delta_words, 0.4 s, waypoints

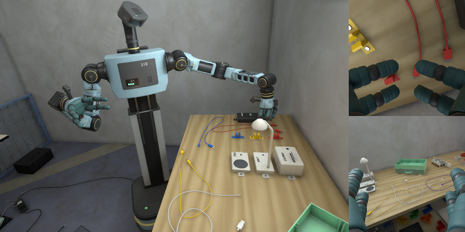R -334 275 681, 84 6 -54, -55 11 -83, 112, tips 19 -66 131, 19 66 131, -19 66 131, -19 -66 131. L 451 547 974, 9 99 -7, 66 0 75, 18, tips 19 17 109, 19 -17 109, -19 -17 109, -19 17 109. Base. Camera 617, -5 43 90, 99 11 0

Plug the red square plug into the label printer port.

R right 0 tipaway 0 L right 18 down 13 away 8 tipaway 4 cw 5 tipleft 4 open 1t500500500i500500500m500500500r500500500 B500500500
